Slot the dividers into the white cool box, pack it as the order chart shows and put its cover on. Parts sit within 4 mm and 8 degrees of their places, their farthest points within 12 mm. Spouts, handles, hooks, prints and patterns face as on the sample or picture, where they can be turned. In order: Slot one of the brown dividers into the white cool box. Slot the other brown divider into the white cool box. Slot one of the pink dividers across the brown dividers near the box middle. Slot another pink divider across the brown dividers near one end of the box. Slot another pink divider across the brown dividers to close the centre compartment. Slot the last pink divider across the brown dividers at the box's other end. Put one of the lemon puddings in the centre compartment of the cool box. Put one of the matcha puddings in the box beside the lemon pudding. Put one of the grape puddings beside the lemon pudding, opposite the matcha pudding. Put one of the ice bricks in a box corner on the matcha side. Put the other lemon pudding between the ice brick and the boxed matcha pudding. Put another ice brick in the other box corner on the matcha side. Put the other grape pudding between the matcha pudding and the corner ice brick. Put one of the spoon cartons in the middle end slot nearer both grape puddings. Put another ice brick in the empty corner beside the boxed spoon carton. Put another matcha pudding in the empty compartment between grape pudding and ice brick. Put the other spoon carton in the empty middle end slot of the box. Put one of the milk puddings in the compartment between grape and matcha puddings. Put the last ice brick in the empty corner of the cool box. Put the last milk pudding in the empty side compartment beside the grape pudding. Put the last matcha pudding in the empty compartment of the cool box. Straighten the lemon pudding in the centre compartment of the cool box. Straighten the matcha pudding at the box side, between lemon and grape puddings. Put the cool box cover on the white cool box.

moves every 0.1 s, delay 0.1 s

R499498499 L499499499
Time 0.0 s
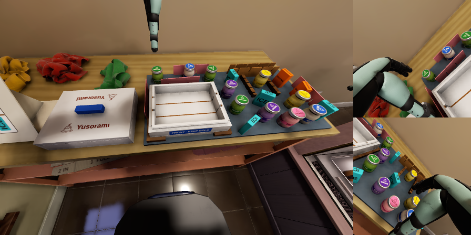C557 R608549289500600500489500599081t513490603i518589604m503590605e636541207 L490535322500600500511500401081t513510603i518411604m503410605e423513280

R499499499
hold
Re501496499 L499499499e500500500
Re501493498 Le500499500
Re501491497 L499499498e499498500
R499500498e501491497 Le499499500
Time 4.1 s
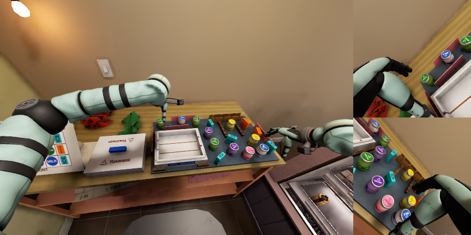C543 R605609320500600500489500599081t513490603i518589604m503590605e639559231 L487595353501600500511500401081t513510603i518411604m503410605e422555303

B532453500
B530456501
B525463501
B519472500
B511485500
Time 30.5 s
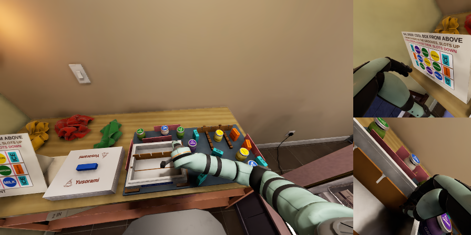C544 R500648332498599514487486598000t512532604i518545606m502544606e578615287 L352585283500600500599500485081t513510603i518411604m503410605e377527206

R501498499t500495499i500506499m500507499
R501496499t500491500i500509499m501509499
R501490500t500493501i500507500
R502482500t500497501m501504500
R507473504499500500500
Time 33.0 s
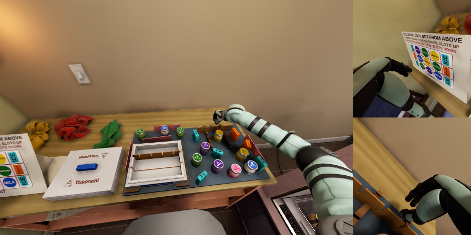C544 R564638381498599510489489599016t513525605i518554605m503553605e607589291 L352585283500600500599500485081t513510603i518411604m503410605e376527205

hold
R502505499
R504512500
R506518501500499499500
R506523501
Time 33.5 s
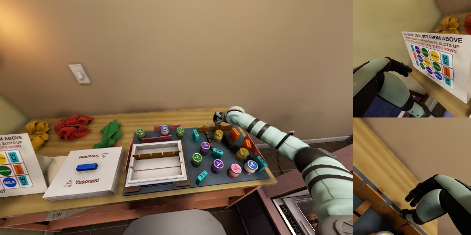C544 R565642381499599511489489599016t513525605i518554605m503553605e607591290 L352585283500600500599500485081t513510603i518411604m503410605e377527205

R504522500500500500500
R501517499
R500512499
R501508499
R501504499
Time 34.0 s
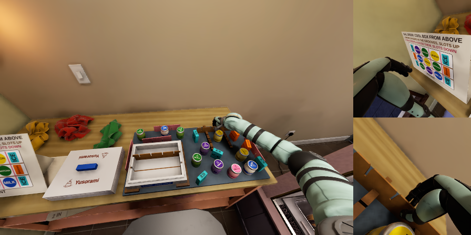C544 R566652381499599510488490599016t513525605i518554605m503553605e604595290 L352585283500600500599500485081t513510603i518411604m503410605e376527205

hold
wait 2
Rt500505500i500495500m500495500
hold
Rt500505500i500494500m500495500
Rt500505500i500494500m500495500
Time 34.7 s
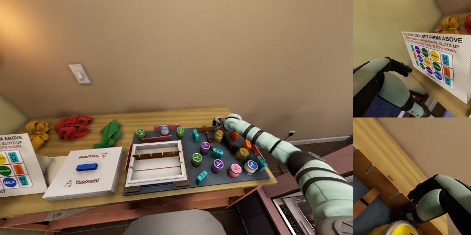C544 R566653381499599510488490599010t513528605i518551606m503550605e604596290 L352585283500600500599500485081t513510603i518411604m503410605e377527205

Rt500505500i500494500m500495500
Rt500505500i500494500m500495500
R500494499t500503500m500498500
R500488499t502515493i499490495m500496497
R500478499500500499500t504530484i498481489m501491494
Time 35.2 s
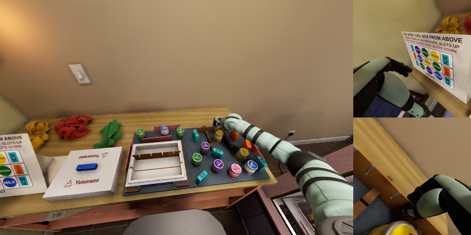C544 R566652381499599510488490599000t513532605i518545606m503545606e604595290 L352585283500600500599500485081t513510603i518411604m503410605e377527205

R499467498t506538474i497475484m501487492
R492460493t506536476
R483458486500500499500e509484502
R473463479t506535477
R465474473
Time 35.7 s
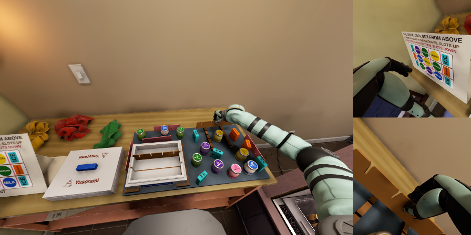C544 R562635378501599511488489599000t513535604i518544605m504545605e608589290 L352585283500600500599500485081t513510603i518411604m503410605e376527205

R460484470
R458492468
R457496467
R458498468
R458499468
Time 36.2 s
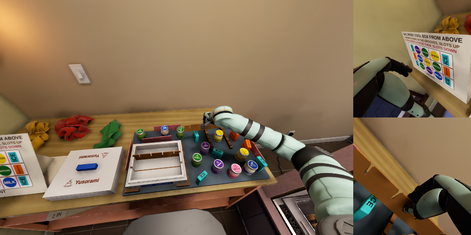C544 R540627362501599511488489599000t513535604i518544605m504545605e605591292 L352585283500600500599500485081t513510603i518411604m503410605e377527205

R458499468
R458499467e472515509
R458499467e469515508
R458499468e464517505
R458498468e461517503
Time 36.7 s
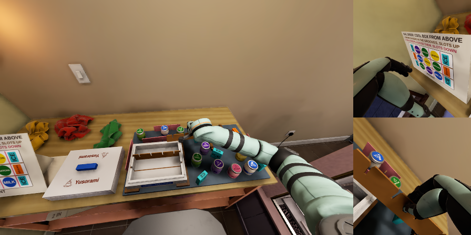C544 R517627344501599511488490599000t513535604i518544605m504545605e590600296 L352585283500600500599500485081t513510603i518411604m503410605e377527205

R459499467
R459499468
R458499468
R459499467e453515490
R461502469e457511489
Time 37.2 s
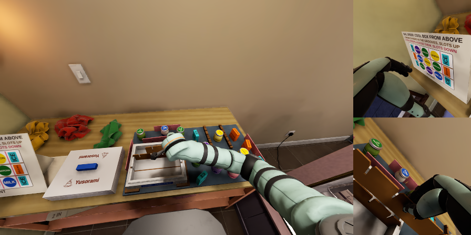C544 R493627327501599510488490599000t513535604i518544605m504545605e566610294 L352585283500600500599500485081t513510603i518411604m503410605e377527205

R466508473500499499500e464508488
R476512480e476505491
R489515490500500499500m500486492e490501497
R498512497e498499501
R501505499500500500500
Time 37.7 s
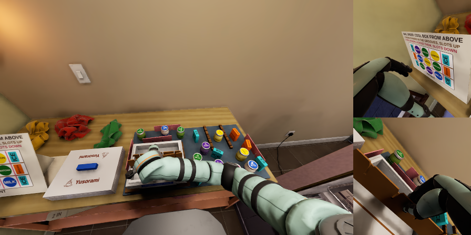C543 R478633315504599511488490599000t513535604i518543605m504545605e551614290 L352585283500600500599500485081t513510603i518411604m503410605e377527206

hold
hold
hold
R501499499501501500500
R502500498503503500500
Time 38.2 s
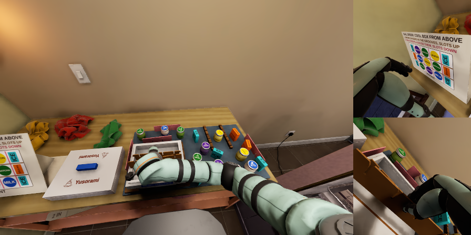C544 R477634314504599511488490599000t513535604i518543605m505545605e551614290 L352585283500600500599500485081t513510603i518411604m503410605e377527205

R502501497504503500500
R502503498502502500500
R501504499
R501504499
R501503499
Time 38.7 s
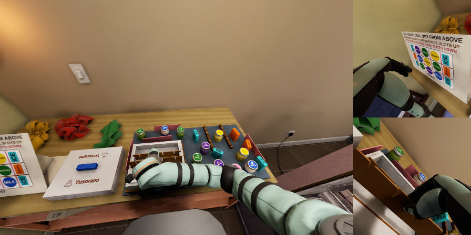C544 R478636314504599514491486599000t513535604i518543605m505545605e551616288 L352585283500600500599500485081t513510603i518411604m503410605e377527206

R500501499
R500500499500500501500
R501501499500500502500
R502502500500500503500
R502502500500500503500
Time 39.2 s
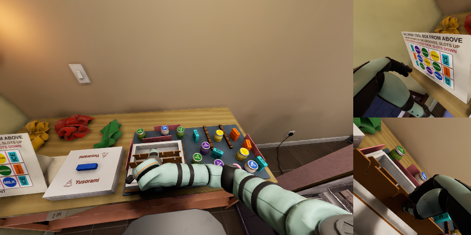C544 R478638314503599514492486599000t513535604i518543605m505545605e551615288 L352585283500600500599500485081t513510603i518411604m503410605e377527206

R502503499
R502503499500500501500
R502504499t507535477m500485491
R502504499
R501504499e502497504
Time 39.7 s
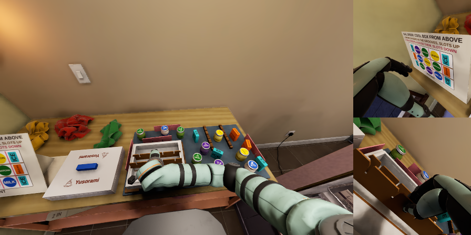C544 R478640314500599514492486599000t513535604i518543605m504545605e553615289 L352585283500600500599500485081t513510603i518411604m503410605e377527205

R501504500m501486492
R501504500
R501504499
R501504499
R501504499m500485491
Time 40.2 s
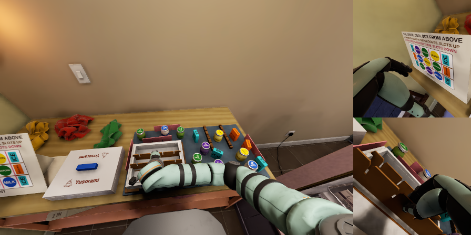C544 R478643314500599514492486599000t513535604i518543605m505545605e554614290 L352585283500600500599500485081t513510603i518411604m503410605e377527206

R501504499
R501504499
R501504499
R501504499
R501504499m502486491
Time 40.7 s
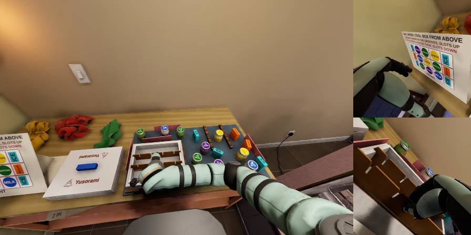C544 R478646314500599514492486599000t513535604i518543605m503544605e555614290 L352585283500600500599500485081t513510603i518411604m503410605e377527206

R501504499
R501503499
R501502499
hold
hold
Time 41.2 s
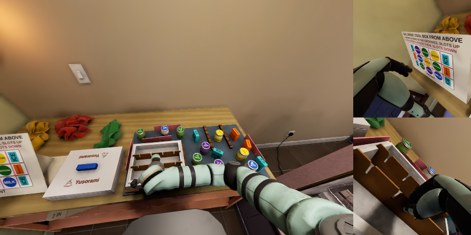C544 R478649314500599514492486599000t513535604i518543605m503544605e555614290 L352585283500600500599500485081t513510603i518411604m503410605e377527206

hold
R501500500t503521490i498486493m501492496
R501499499t500502500i500499500m500499500
Rt500499500i500501500m500501500
Rt500499500i499502500m500502500
Rt500499499i499502499m500502499
Rt500498499i499502499m500502499
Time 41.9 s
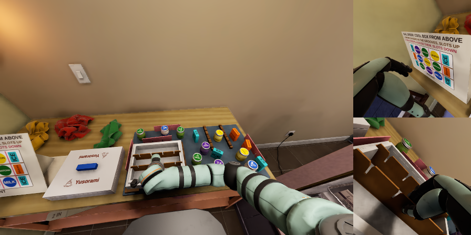C544 R478649314500599514492486599001t513532604i519546606m503547605e555615290 L352585283500600500599500485081t513510603i518411604m503410605e377527206

Rt500492500i500508500m500507500
R502496500i500507500
R502489500
R501482500499500500500t500498500e498497502
R500472505499499500500e496495505
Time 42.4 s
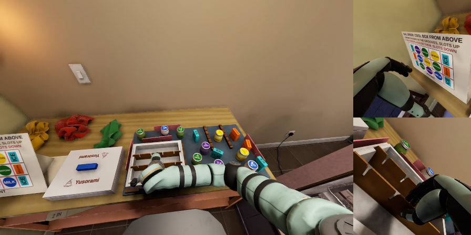C544 R478646314500599514492486599016t513525604i518553605m503554605e555615290 L352585283500600500599500485081t513510603i518411604m503410605e377527205

R499464513499499501500e494492508
R498468526499499500500e495484516
R496478539500498500500e497475524
R495488547500497500500e500471526
R496495549500497500500e500471523
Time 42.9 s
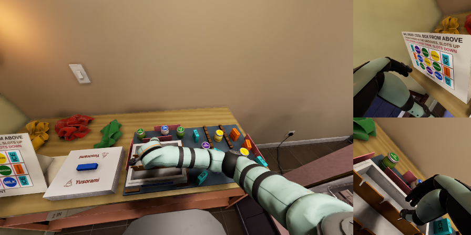C544 R476632331500599511489489599016t513525604i518554605m503554605e553604300 L352585283500600500599500485081t513510603i518411604m503410605e377527206

R495498549501497501500e498473519
R495499548501497501500e495476515
R496503543e492481511
R497508536500498501500e491486507
R499512523
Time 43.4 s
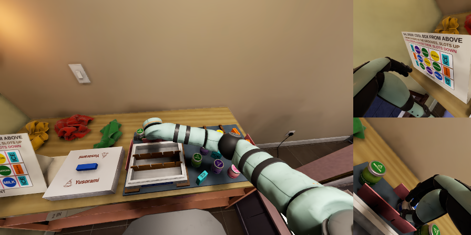C544 R473633354499599511485489598016t513525604i518554605m503554605e550593306 L352585283500600500599500485081t513510603i518411604m503410605e377527205

R501513510499499501500
R502508502
hold
hold
hold
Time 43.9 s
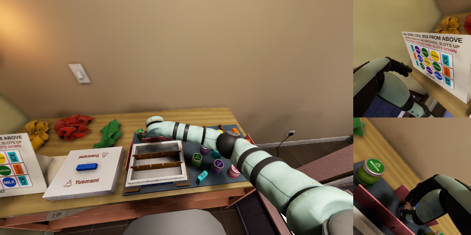C544 R472637358498600510484490598016t513525604i518554605m503554605e549592307 L352585283500600500599500485081t513510603i518411604m503410605e377527205

R500505499
R500512498501500500500
R501518498
R501523498
R501521498
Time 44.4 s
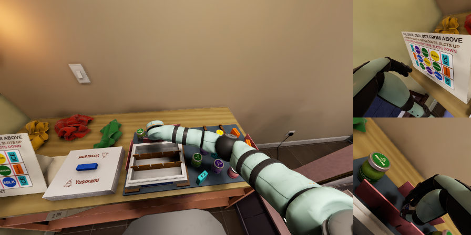C544 R472644358498599510484489598016t513525604i518554605m503554605e548594305 L352585283500600500599500485081t513510603i518411604m503410605e377527205

R501516499
R501512499
R502508499
R502503499
hold
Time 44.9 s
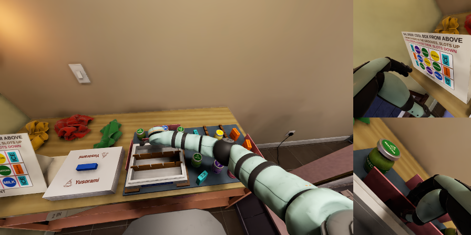C544 R472652358498599510484489598016t513525604i518554605m503554605e546597303 L352585283500600500599500485081t513510603i518411604m503410605e377527205

R501498499
hold
Rt500502500i500499500m500498500
Rt500504500i500497500m500495500
hold
Rt500503500i500496500m500495500
Rt500503500i500496500m500495500
Rt500503500i500496500m500495500
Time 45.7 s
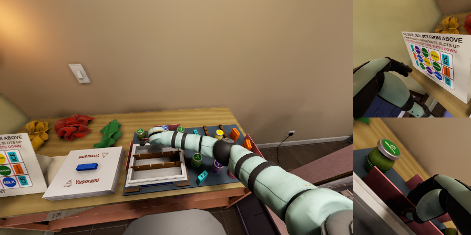C544 R472652358498599510484489598009t513529604i518551605m503549605e546597303 L352585283500600500599500485081t513510603i518411604m503410605e377527205

Rt500503500i500496500m500495500
Rt500503500i500496500m500496500
Rt500501500i500496500m500499500
Rt500499500i500496500m500499499
R501499499500501499500t501514494i499492496m501494497
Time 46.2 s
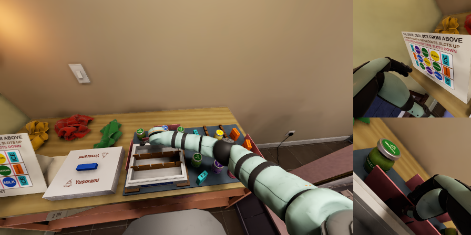C544 R472652358498599510484489598001t513531604i518545605m503544606e546597303 L352585283500600500599500485081t513510603i518411604m503410605e377527205

Rt503529486i498484491m501490495
R501497499t505537477i498478486m501487492
R501490499i498479487e501494503
R501481499501499500500i498478487m500486492
R501469497500497499500t505534478i498478486
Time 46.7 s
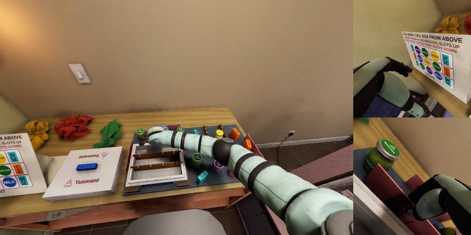C544 R472651358499599511484489598000t513534603i517543604m504543605e546597304 L352585283500600500599500485081t513510603i518411604m503410605e377527205

R500461493500494499500
R499461486500485499500
R499466480500477499500e523485511
R500476477500474499500e524486510
R500485476500473499500
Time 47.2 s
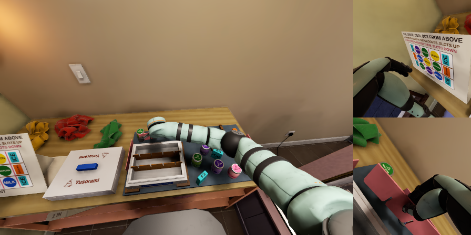C544 R472633353498599511463489592000t513534603i518543604m504543605e554591308 L352585283500600500599500485081t513510603i518411604m503410605e377527205

R499490476500473500500m500485491
R499494476499473500500
R500497475499472500500
R500499476499472500500
R499499476499472500500
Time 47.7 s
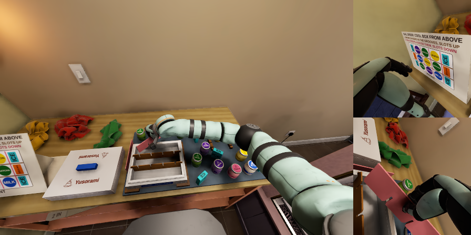C544 R471628340494599510422489562000t513534603i518543604m504543605e565586311 L352585283500600500599500485081t513510603i518411604m503410605e377527205

R499499476499473500500
R499499476499473500500
R499500477499473500500
R499501478500474500500
R500502481500477501500
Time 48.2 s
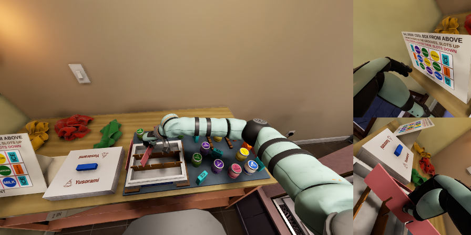C544 R470628327491599505402490515000t513534603i518543604m504543605e569581312 L352585283500600500599500485081t513510603i518411604m503410605e377527205

R500507486501484501500
R501511492502492500500
R501507496501497500500
hold
R501499499500500500500
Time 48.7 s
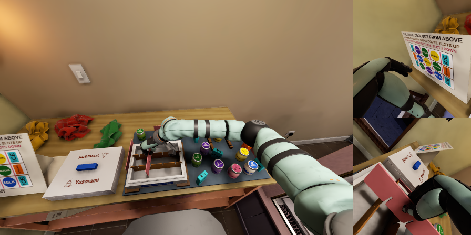C544 R469632321489599505401490490000t513534603i518543604m504543605e569583312 L352585283500600500599500485081t513510603i518411604m503410605e377527205

hold
hold
R502500498502497503500
R503501498503495505500
R503502498502496504500t505533479i498478487m501485490
R501503499
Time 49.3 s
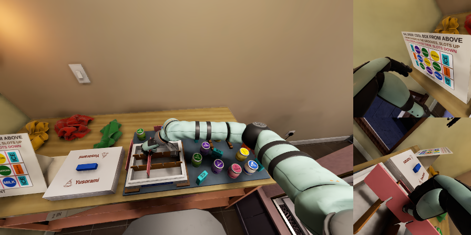C544 R470633320485599507402486485000t513534603i518543604m504543605e570585311 L352585283500600500599500485081t513510603i518411604m503410605e377527205

R501505499
R501505499
R501504499
R501504499
R501503498
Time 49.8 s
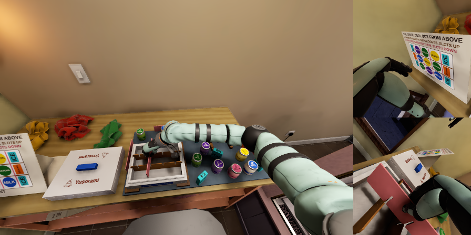C544 R470636320484598507402485484000t513534603i517544605m503542605e570587310 L352585283500600500599500485081t513510603i518411604m503410605e377527205

R501501498
R501501498499500500500
R501501499497500500500
R501502501497500500500
R501503501497500499500
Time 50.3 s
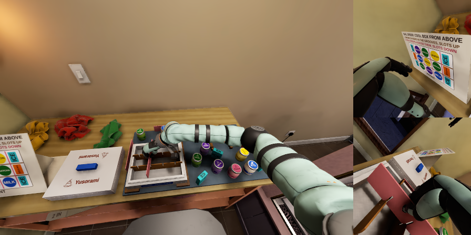C544 R469638320484599504402485484000t513534603i517544605m503542605e570588310 L352585283500600500599500485081t513510603i518411604m503410605e377527205

R501503500497500499500
R501503500
R501504500
R501504500
R501504499
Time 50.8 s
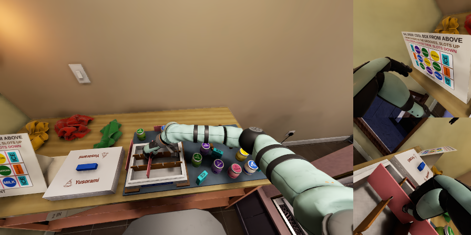C544 R470640321485599501402485485000t513534603i517544605m503542605e569589309 L352585283500600500599500485081t513510603i518411604m503410605e377527205

R501504499
R501504499
R501504499
R501505500
R501506500
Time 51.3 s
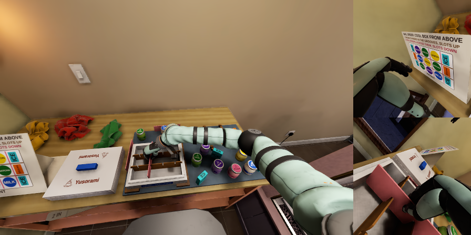C544 R469643321485599501402485484000t513534603i517544605m503542605e568591309 L352585283500600500599500485081t513510603i518411604m503410605e377527205

R502507500t504533479
R502507500
R502508501
R502510501
R502512501t505533478i498477486m502487493
